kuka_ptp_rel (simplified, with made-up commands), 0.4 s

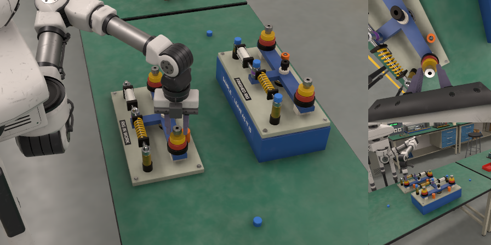R joints -69 108 83 134 72 82 -123, 575 -6 925, 0 0 -100, 85 -53 0, 33. Torso joints 590. Base. Camera 118 -864 1837, 36 65 -67, 87 -49 -1

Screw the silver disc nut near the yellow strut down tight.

PTP_REL {A1 -0.30, A2 1.75, A3 0.79, A4 0.02, A5 -0.75, A6 -1.83, A7 -23.40}
GRIP(0.4)
